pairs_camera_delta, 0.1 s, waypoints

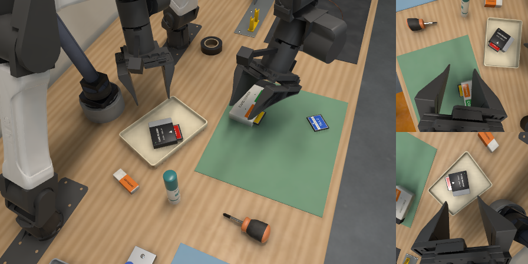R -98 -76 711, 10 79 60, -97 22 -13, 65. L 89 -49 666, -33 82 46, -62 -56 55, 51. Camera 1417, -3 -60 -80

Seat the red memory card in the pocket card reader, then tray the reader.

done
